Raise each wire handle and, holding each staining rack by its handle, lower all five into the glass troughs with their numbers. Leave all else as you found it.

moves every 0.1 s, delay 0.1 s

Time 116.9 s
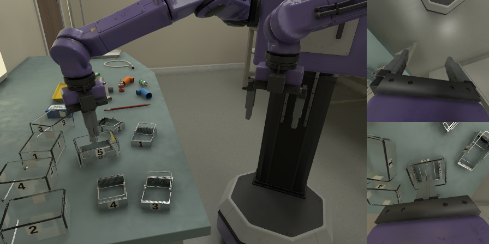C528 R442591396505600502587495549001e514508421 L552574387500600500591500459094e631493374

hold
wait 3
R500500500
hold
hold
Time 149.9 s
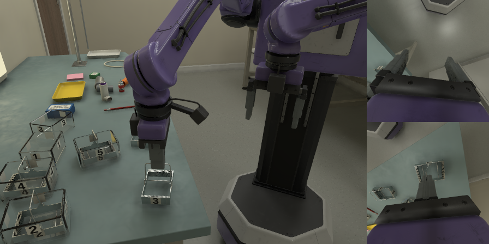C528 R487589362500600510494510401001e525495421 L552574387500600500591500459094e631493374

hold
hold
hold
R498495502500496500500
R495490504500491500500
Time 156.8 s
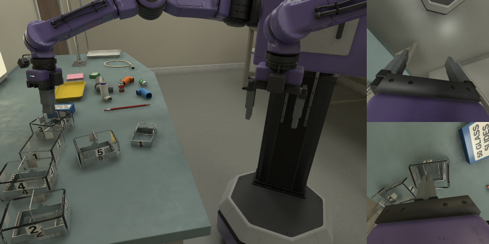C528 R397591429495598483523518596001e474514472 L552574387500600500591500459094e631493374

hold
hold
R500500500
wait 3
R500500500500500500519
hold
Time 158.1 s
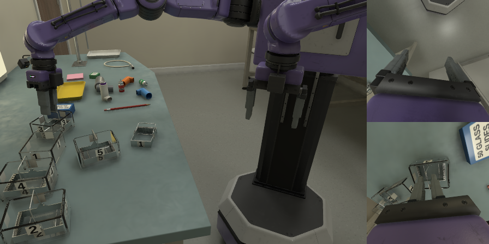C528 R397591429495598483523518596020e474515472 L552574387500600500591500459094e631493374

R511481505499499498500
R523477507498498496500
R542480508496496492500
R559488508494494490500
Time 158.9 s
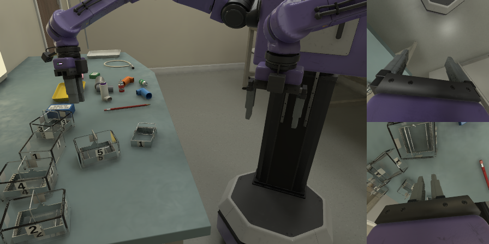C528 R425584433512596474517524596020e477500499 L552574387500600500591500459094e631493374

R581510504491491485500e515465509
R579511505490491485500e515463498
R577513505489492485500e513470494
R575515503489492485500e509480494
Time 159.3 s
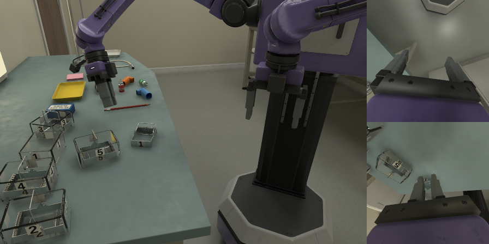C528 R447587434528590467512531594020e480492501 L552574387500600500591500459094e631493374

R565516501490493486500e504491495
R550515498492494489500e499499494
R531511498494496492500e497503495
R516507498
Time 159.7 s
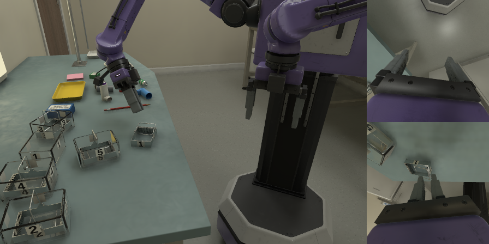C528 R468593434543581460510539591020e482487499 L552574387500600500591500459094e631493374

R507503499
hold
R501500500500500500500
hold
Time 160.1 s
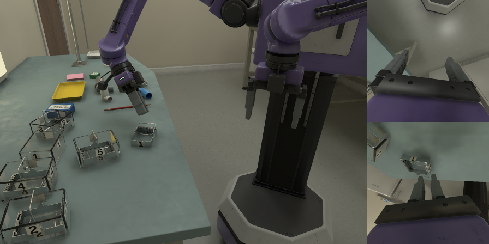C528 R469593434545580460510541591020e482487499 L552574387500600500591500459094e631493374

R500500500
R502504498e499500495
R505509495e498501490
R508514493e496504488
R510518491
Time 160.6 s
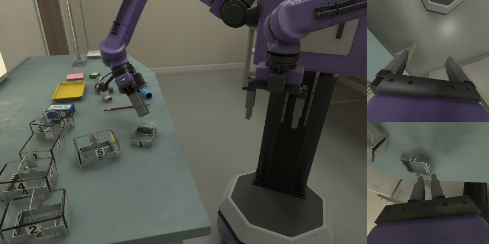C528 R471596432545580460509541591020e481488496 L552575387500600500591500459094e631493374

R510516492
R508513493
hold
hold
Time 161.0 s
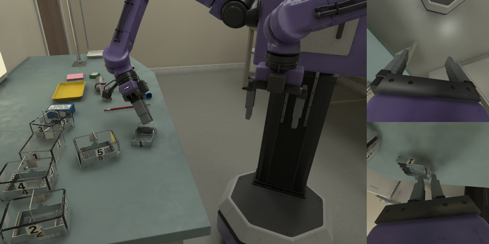C528 R473600430545580460510540591020e480490494 L552574387500600500591500459094e631493374

hold
hold
R500501500500500500480
hold
R500500500
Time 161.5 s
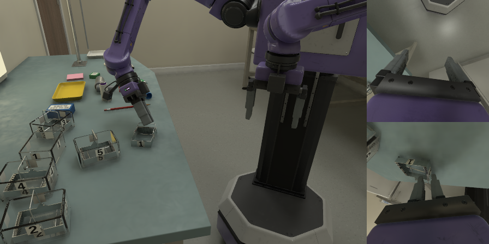C528 R473600430545580460510541591005e480491494 L552574387500600500591500459094e631493374

hold
R500498500
R500494499
R500489497502500500500
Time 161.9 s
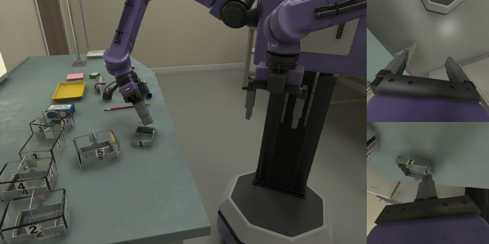C528 R473600430545580460510540591001e480490494 L552575387500600500591500459094e631493374

R500487496507500500500
R500486495512500499500
R500488494517500498500
R500490494521500497500
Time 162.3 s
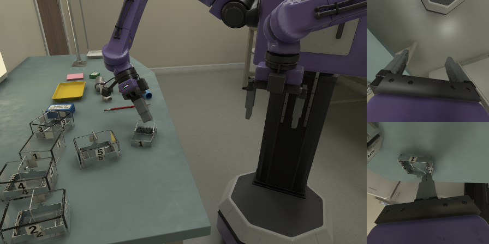C528 R473596429545583466510533594001e482486488 L552574387500600500591500459094e631493374

R500492494523500497500
R500493494524500497500
R500494494523500498500
R500494493523500498500
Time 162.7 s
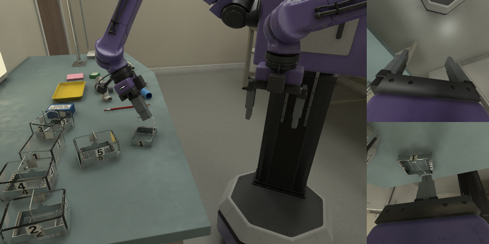C528 R473594427548587487511509599001e485483473 L552574387500600500591500459094e631493374

R500495493523500498500
R500495492524500497500
R500496492524500497500
R500496492524500497500
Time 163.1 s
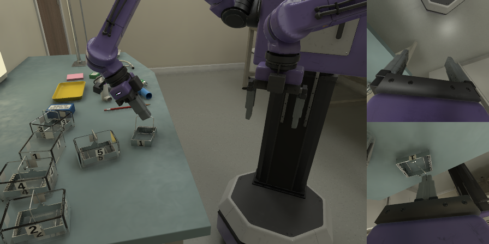C528 R473592425550586509511483598001e488485459 L552574387500600500591500459094e631493374

R500496492523500497500
R500496492523500498500
R500494492523499498500
R500492492522499498500
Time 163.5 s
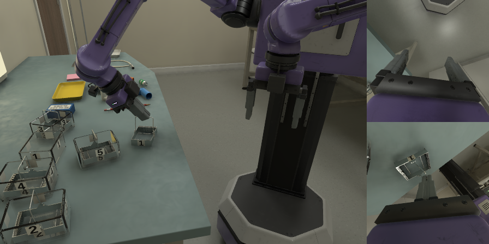C528 R472591423552579531510458590001e490493447 L552574387500600500591500459094e631493374

R500488493518500498500
R500487495513500498500
R500490498508500499500
hold
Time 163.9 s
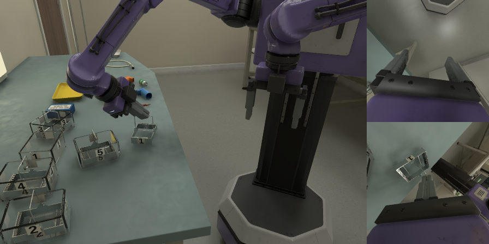C528 R472587420554571546509442581001e492498442 L552575387500600500591500459094e631493374

hold
hold
hold
R499496499500504500500
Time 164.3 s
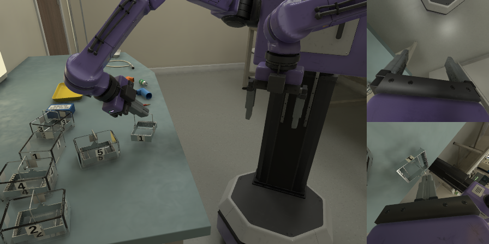C528 R472586420554570547508440579001e492499441 L552575387500600500591500459094e631493374

R498492499500509500500
R495486498500515500500
R492483497500520500500
R489481495500524500500e491496515
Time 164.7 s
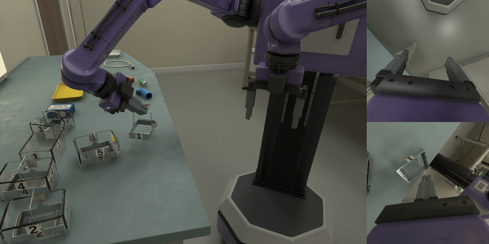C528 R471583420559570540519440577001e490498444 L552574387500600500591500459094e631493374

R486480494500525500500e490497516
R485481494500526499500e490498517
R484482494500526499500
R483483494500526499500
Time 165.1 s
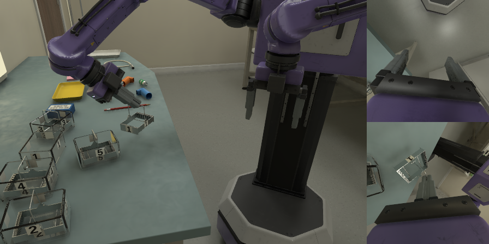C528 R467577418568570522539439569001e487497449 L552574387500600500591500459094e631493374

R482484493500526500500
R481485493500526500500
R481486492500526500500
R481486492500526500500
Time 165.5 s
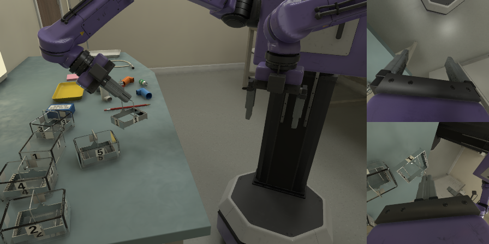C528 R461573416572570504555439557001e485496454 L552574387500600500591500459094e631493374

R480487492500526500500
R479488492500526500500
R479489492500526500500
R479489492500526500500
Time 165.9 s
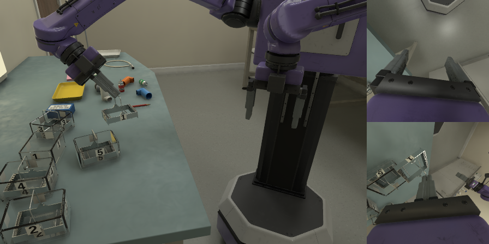C528 R454569413569570482571440537001e482495461 L552574387500600500591500459094e631493374

R478490492500526500500
R478491492499526500500e499492510
R477492492499526500500
R477493491499526500500
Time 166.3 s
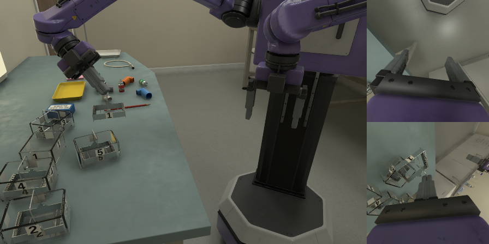C528 R447566410561569463578440516001e482492464 L552574387500600500591500459094e631493374

R477494491500526500500
R477495492500526500500
R477496492500526500500
R476497492500526500500
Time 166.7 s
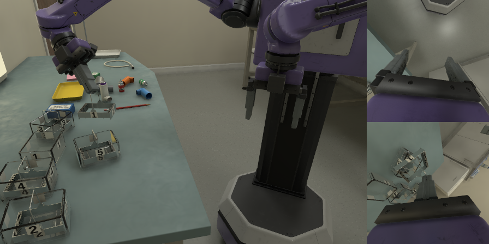C528 R440564407548569447579439493001e482489467 L552574387500600500591500459094e631493374

R476497492500525500500
R476498491500526500500
R476500492500526500500e506490497
R476501491500526500500
